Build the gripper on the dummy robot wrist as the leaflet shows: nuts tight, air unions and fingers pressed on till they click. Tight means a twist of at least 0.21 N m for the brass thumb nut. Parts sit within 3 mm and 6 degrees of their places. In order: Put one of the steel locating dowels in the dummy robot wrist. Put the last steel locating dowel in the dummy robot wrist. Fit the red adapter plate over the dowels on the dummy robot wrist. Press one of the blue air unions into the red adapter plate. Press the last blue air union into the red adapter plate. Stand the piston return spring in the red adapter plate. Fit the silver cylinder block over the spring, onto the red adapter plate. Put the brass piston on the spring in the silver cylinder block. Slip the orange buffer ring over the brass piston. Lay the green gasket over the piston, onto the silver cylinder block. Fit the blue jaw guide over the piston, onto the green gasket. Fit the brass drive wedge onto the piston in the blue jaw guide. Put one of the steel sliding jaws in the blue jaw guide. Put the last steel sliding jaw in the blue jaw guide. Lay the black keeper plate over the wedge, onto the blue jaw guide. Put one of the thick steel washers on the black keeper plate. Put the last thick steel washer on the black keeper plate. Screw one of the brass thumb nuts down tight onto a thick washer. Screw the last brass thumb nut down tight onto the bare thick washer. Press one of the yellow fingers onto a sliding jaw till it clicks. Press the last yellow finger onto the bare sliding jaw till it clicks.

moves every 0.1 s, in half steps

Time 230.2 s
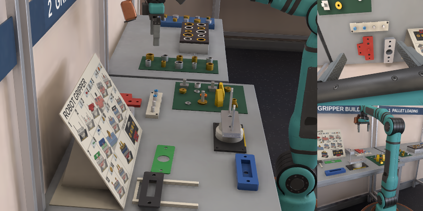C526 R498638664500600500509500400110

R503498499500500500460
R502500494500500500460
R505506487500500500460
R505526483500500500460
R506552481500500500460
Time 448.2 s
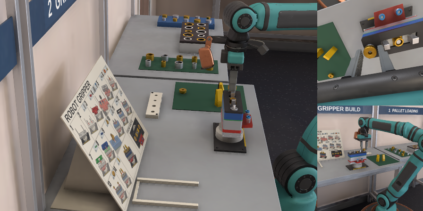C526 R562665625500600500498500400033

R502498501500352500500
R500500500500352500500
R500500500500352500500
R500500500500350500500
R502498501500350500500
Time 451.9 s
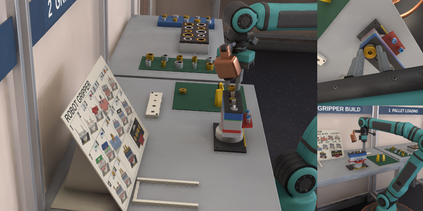C526 R562665625500600500578500437027

R500498500500650500500
R500498500500650500500
R502498501499648502500
R502498501499648502500
R502498501499648502500
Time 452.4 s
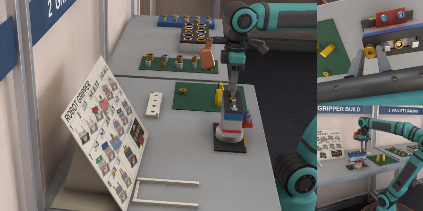C526 R562665625500600500496500400027

R502498501500650500500
R502498501500650500500
R500498500500650500500
R500498500500648500500
R500498500500648500500
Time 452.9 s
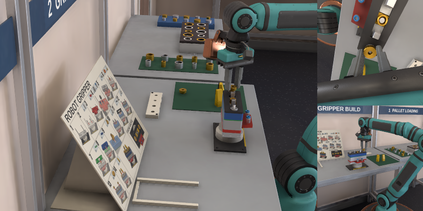C526 R562665625500600500408500461027

R502498501499648502500
R502498501499650502500
R502496501499650502500
R502496501500650500500
R502496501500642500500
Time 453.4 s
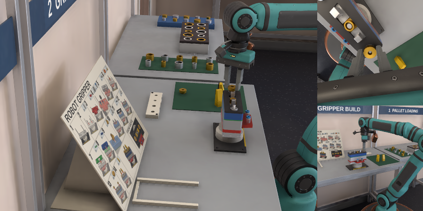C526 R562665625500600500419500559027

R502496501500604500500
hold
R502496501500522500500
hold
hold
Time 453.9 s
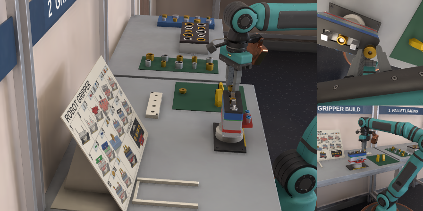C526 R562665625500600500453500588027

hold
R502496501500500500510
R502496501500500500506
hold
hold
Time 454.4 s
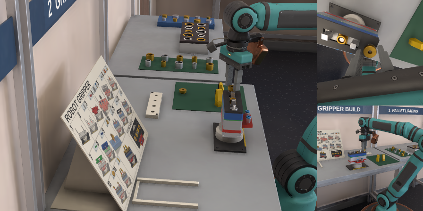C526 R562665626500600500453500588033

R501500498500476500500
R501500498500432500500
R500500500500390500500
R500498500500364500500
R500498500500354500500
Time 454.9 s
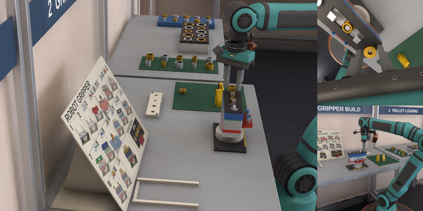C526 R562665625500600500413500549033

R500498500500350500500
R502500501502350501500
R502500501502350501500
R502498501500352500500
R502498501500352500500
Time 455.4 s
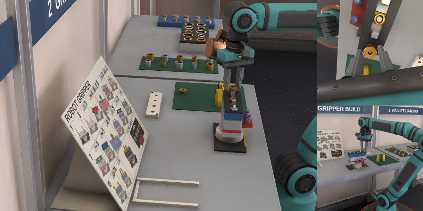C526 R562665625500600500413500451033

R500498500500352500500
R501498498499350502500
R501498498499350502500
R502498501500350500500
R502500501500352500500
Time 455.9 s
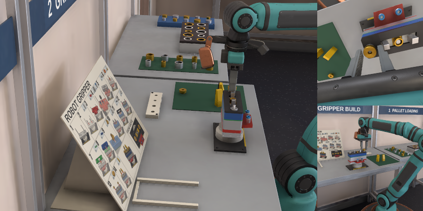C526 R562665625500600500498500400033

R502500501500352500500
R500500500500352500500
R500498500500352500500
R500498500500350500500
R500498500500350500500
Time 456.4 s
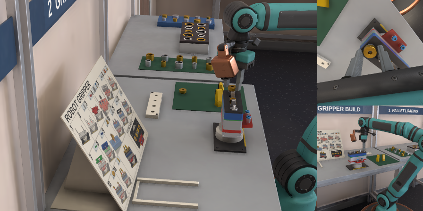C526 R562665625499600500584501446033

R502498501500350500500
R502498501501352498500
R502498501501352498500
R500500500501352498500
R500500500500350500500
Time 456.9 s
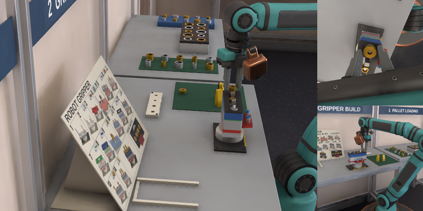C526 R562665625500600500590500544033

R500500500500350500500
R500498500500350500500
R500498500502352501500
R501498498502376501500
R503498499502420501500
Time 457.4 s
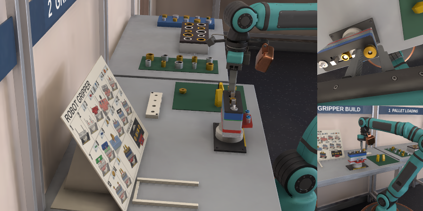C526 R562665625499600500513500599033

hold
hold
R500500500
hold
R500500500500500500467
hold
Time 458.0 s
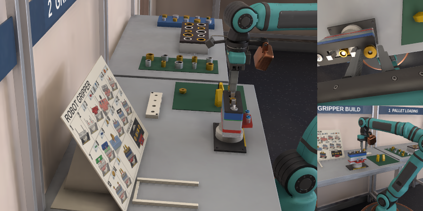C526 R562665625499600500503500600027

hold
hold
R500498500500506500500
R500498500500542500500
R500498500500582500500
R500498500498616499500
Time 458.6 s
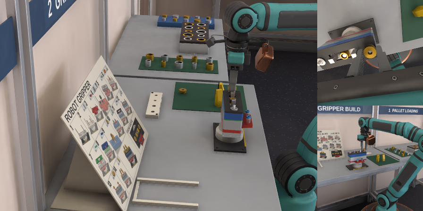C526 R562665625499600500520500598026

R500498500498630499500
R500498500498634499500
R500498500500636500500
R500498500500636500500
R500498500500636500500
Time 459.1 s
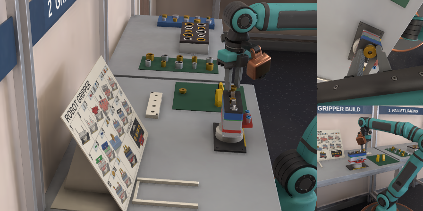C526 R562665625500600500590500544026

R500498500499636502500
R502498501499636502500
R502498501499636502500
R502498501500636500500
R502498501500636500500
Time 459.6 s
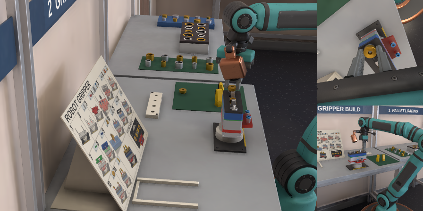C526 R562665625500600500588500453026

R500498500500636500500
R502498501500636500500
R502498501500636500500
R502496501500636500500
R502496501500634500500
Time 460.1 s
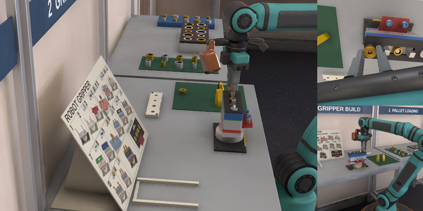C526 R562665625500600500514500401026

R502496501500616500500
R502496501500598500500
R502496501500582500500
R502496501500574500500
R502496501500572500500
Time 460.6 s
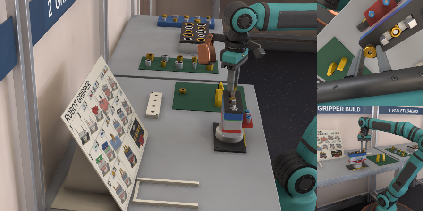C526 R562665625500600500448500415026

R502496501500568500500
R502496501500558500500
R502496501500544500500
R502496501500532500500
R502496501500526500500
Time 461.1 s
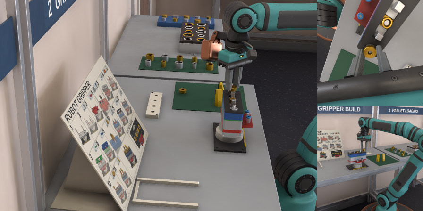C526 R562665625500600500420500440026

R502496501500524500500
R502496501500526500500
R502496501500526500500
R502498501500496500500
hold
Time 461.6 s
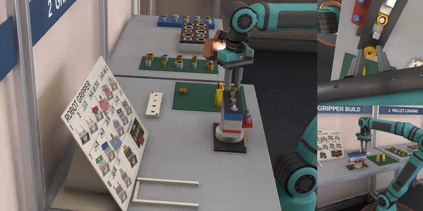C526 R562665625500600500412500452026

hold
hold
hold
R502498501500518500500
R502498501500536500500
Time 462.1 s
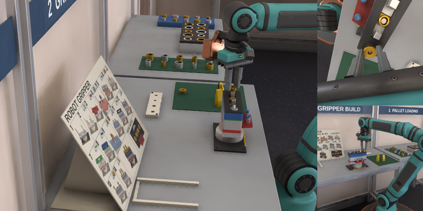C526 R562665625500600500415500447026

R502498501500538500500
R502498501500526500500
hold
R502498501500506500500
hold
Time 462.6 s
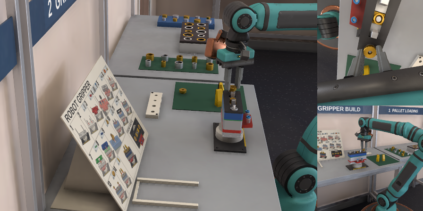C526 R562665625500600500408500461026

hold
R502498501500502500510
R502498501500502500507
hold
hold
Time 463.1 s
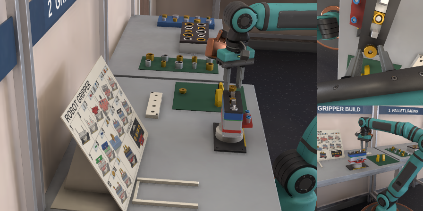C526 R562665626500600500407500462033

hold
hold
R500486500500498500500
R498474504500494500500
R486460529499484502500
R472454557499474502509
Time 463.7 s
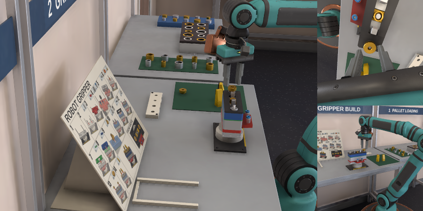C526 R561662626500600500408500460033

R454462589500462500500
R441476610500456500500
R432494626502452501500
R429506633502450501500
R428518635504450502500
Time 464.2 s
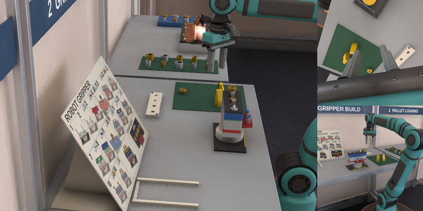C526 R549658650500600499426499433042

R428528635502450501500
R429540633502450501500
R432548630502450501500
R435562624504448502500
R439574620504448502500
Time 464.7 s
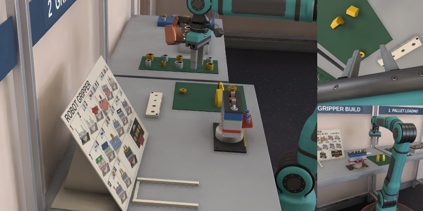C526 R535667675500600499453499412042

R444590609504448502500
R450602598502450501500
R459608578502452501500
R471610559502456501500
R483592536502466501500
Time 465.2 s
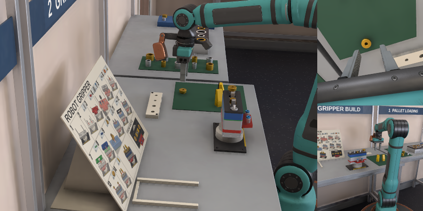C526 R526687692500600499484499401042

R492570518502476501500
R498540506502486501500
hold
hold
hold
hold
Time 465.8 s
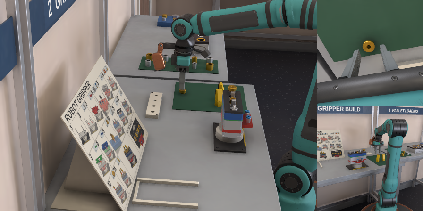C526 R525694694500600500493500400042

R506508502500502500500
R509518504
R509528504
R508528501
R504520500
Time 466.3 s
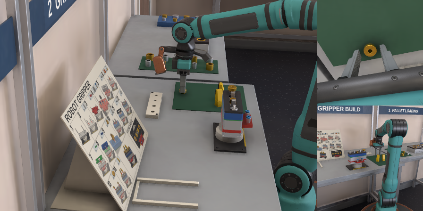C526 R527698694500600500492500400042

hold
hold
hold
R501498498502502501460
R501498498502502501460
R503498499500500500460
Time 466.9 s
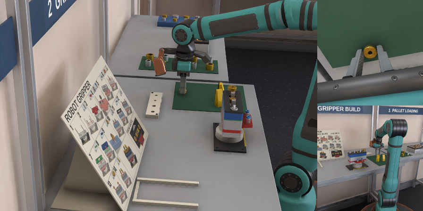C526 R527699694500600500492500400030

R503498499500500500500
hold
hold
hold
R503486499500498500500
R503470497500494500500
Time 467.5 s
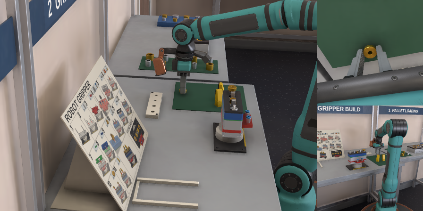C526 R527699694500600500492500400027

R504442491500484500500
R509420480500474500500
R515402459500462500500
R523394436500454500500
R531396415500450500500
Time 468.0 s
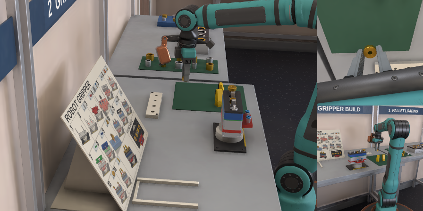C526 R529682687500600501513501401027

R535406402500448500500
R539418391498448499500
R540428384498448499500
R542438379498448499500
R544446375498448499500
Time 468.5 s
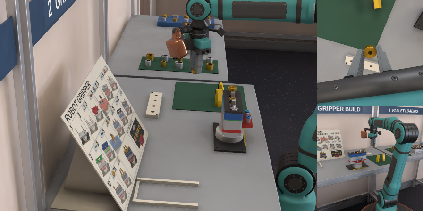C526 R536667666500600501547501412027

R544454373498448499500
R545460371498448499500
R546466370498448499500
R547472368498448499500
R548476366498448499500
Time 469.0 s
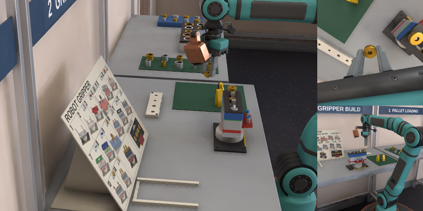C526 R543660643500600501573501432027

R548482366498448499500
R546486365498448499500
R546492365496448498500
R546496365496448498500
R547500368496448498500
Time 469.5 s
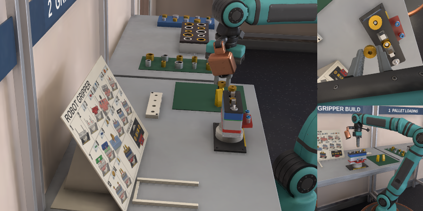C526 R553658613499600501594501465027

R544504375498452499500
R539508386498456499500
R530512413498466499500
R521514439498476499500
R514510467
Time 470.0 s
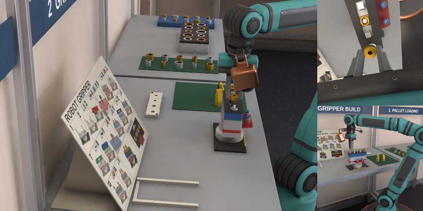C526 R559660595499600501600501490027

R507506483498494499500
hold
hold
hold
R502500501
R502502501
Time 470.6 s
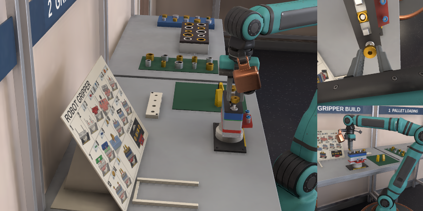C526 R559660593500600500600500492027

R502506501
R502508501
R502510501
R502512501
R502512501
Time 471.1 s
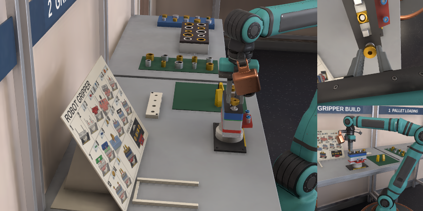C526 R559663593500600500600500492027

R502512501
R502510501
hold
R502502501
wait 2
R502502501500542500500
